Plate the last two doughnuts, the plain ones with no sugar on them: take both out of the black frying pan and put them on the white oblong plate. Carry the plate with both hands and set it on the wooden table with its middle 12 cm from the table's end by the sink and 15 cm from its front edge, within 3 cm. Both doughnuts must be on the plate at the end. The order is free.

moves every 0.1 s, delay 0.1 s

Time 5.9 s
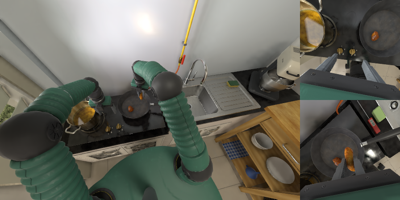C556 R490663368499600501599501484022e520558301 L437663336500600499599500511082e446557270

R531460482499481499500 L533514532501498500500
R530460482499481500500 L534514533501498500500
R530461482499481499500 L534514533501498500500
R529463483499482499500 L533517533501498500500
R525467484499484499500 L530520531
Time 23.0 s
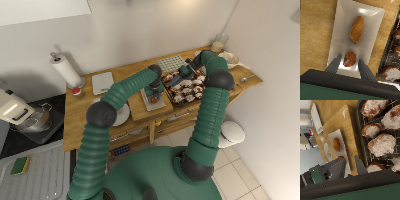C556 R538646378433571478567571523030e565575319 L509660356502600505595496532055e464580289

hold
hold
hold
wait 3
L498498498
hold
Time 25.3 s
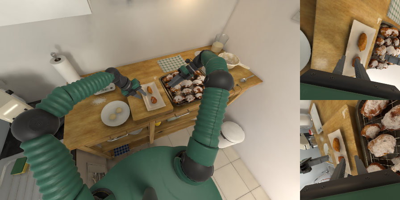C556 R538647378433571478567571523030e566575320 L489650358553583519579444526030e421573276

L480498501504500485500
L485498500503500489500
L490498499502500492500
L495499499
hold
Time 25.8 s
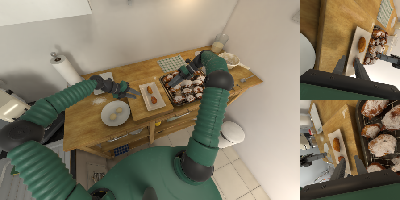C556 R538647378433571478567571523030e566575320 L482649359567571523567430523030e408582272

hold
hold
hold
R492502496499500500487 L504504500500500499488
R484507493 L510510502
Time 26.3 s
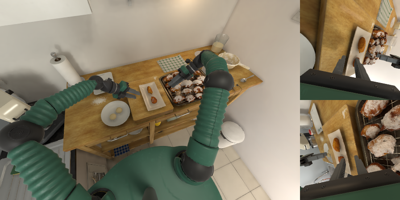C556 R537647378433571477567571523028e566575320 L482650359567571523567429523022e408582273

R477512492 L513514503
R474513491 L513513503
R474513490 L511510502
R477512490 L510507501
R483509493 L508505502
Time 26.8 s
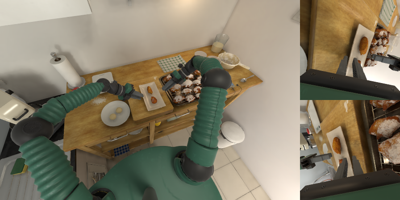C556 R525655373433570477567571522017e561572319 L489657361567570522567429523018e412586278

R487507495 L508505502
R489506495 L508505501
R490505495 L508504501
R491505495 L504502500
R491504496
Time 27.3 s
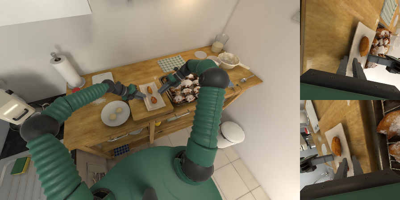C556 R519659372433570477567571522017e559572319 L493660363567571522567429523018e414587280

R494502497
hold
hold
hold
R501498499500499500482 L499498498500500500482
L498498498
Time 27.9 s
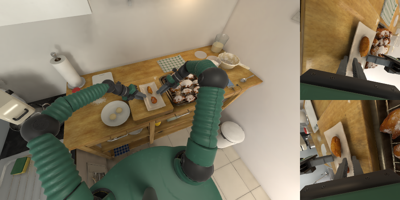C556 R518660371433570477567571523015e559572319 L493660363567571522567429523016e414587280

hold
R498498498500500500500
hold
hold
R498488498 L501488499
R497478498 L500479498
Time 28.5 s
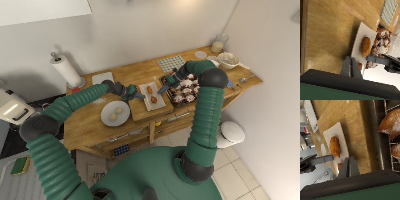C556 R519660371433570476567571522006e559572319 L492660362567570522567429523006e414587279

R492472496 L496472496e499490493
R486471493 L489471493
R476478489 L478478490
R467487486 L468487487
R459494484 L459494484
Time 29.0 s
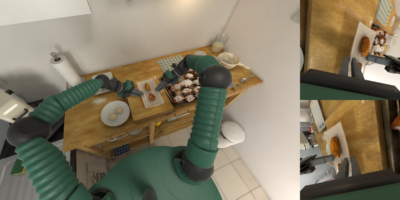C556 R511649369433571477567571523012e554564313 L486649360567571523567430523012e409581273

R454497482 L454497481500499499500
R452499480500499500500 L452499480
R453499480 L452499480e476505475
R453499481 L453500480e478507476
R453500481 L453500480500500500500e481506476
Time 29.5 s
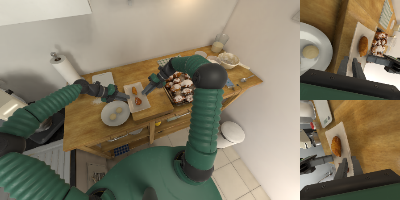C556 R488649360434571476567570523014e546559310 L462649351567570524566429524014e397581259

R451499480500499501500 L455499480e483506478
R451499480 L456499480500500500500e485506479
R451499480 L456500481
R452500480 L456500481
R452500481500499500500 L456500481
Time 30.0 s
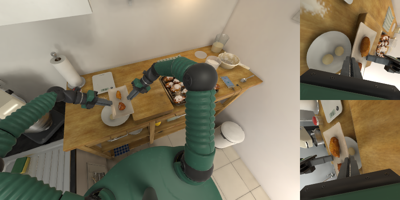C556 R463649350433571476567571523006e537558308 L437649341567570524566429524005e389584247

R452500481 L456500481
R452500481e474506500 L457500481
R452499481 L457500481500499501500
R452499481500499500500 L457500481e492511489
R452499481 L457500481
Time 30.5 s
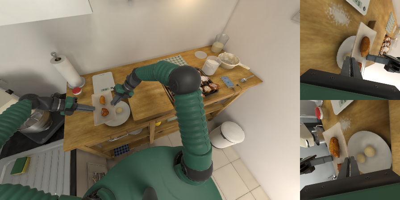C556 R438651341434571475567570524006e526561307 L412650331567570524566429525005e385588238

R452500481 L457500482
R452500481 L457501482
R453502481500499501500 L458503482
R455506482 L459507483501499501500
R463516485 L468517487
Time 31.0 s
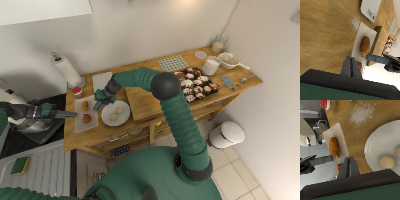C556 R414652332434571474566570525006e512568306 L387652321567570525565429525005e383595238

R473526489 L478527491
R486532494 L490532496
R496532498 L500532499
R501525499 L505526501e497518502
R501517499 L505517501
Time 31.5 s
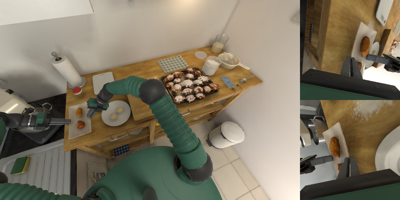C556 R404667328434570474566571525006e507578311 L378667317566570525566429526005e381605239

R500511498 L504512500
R500509498 L504509500
R500505499 L504505501
hold
hold
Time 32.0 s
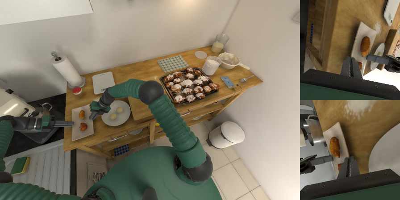C556 R404673328434570474566571525006e506581312 L378673317566570525566429525005e381607240

hold
R501498499500500500510 L505498501500500500510
R500498499500500500509
L504498501
R502499501
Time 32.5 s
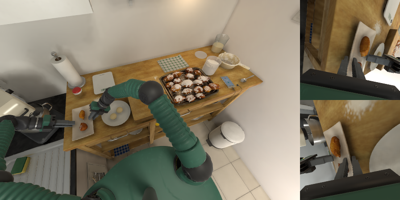C556 R404673328434570474565571525015e505581312 L379672318567570525566429525015e381607240

R505496502 L498495498
R510491504 L493490497
R514485504 L490485495
R516483503 L490483493
R515481498500500500540 L493481489500500500540
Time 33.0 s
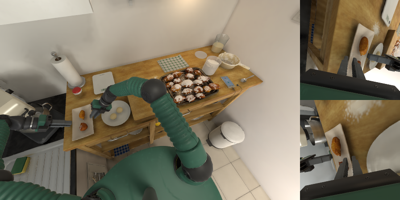C556 R408668329434570474566571525015e509576312 L374668316566570525566429525015e381606241

R513478491500500499540 L499478485500500500540
R512472482500500499540 L505472479500500500540
R512465474500500500531 L509465472
R513462470 L512462469
R513463471 L513463470e504477468
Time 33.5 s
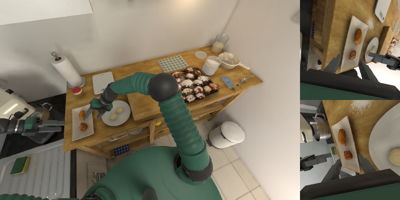C556 R414653320434571475566571525060e517562303 L376653305566571526566429526059e382594228

R511469476 L511468476
R507477482499499500500 L507476482
R504486489 L505486490
L503494496
hold
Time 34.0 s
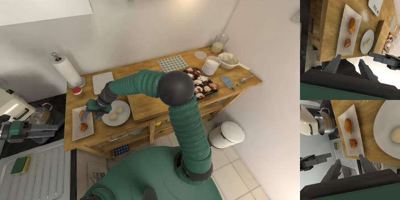C556 R417644312434571474566571525060e521555296 L379643297566571525566429526059e383587219

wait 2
R502498499
hold
R503498500 L502498500
R504498500 L504498500
hold
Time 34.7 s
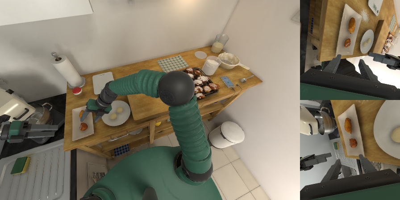C556 R418644312434571474566571525060e521554296 L379644297567570525565429526059e384587219

hold
hold
L501498500
hold
hold
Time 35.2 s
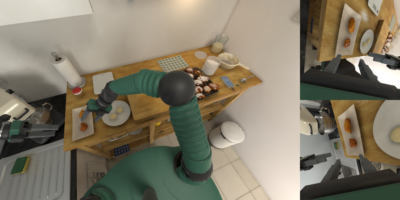C556 R418644312434571474566571525060e521554296 L380643297566570525566429526059e384587219

hold
hold
hold
hold
hold
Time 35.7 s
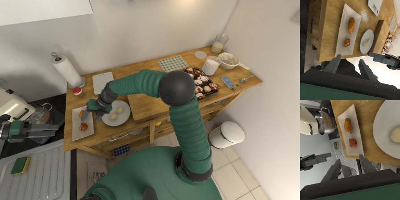C556 R418644312434571474566571525060e521554296 L380643297566570525566429526059e384587219

hold
hold
hold
hold
hold
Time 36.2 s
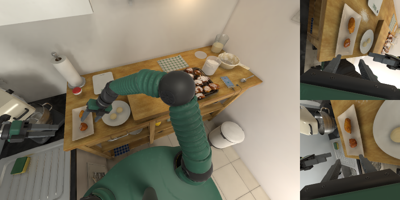C556 R418644312434571474566571525060e521554296 L380643297566570525566429526059e384587219

done
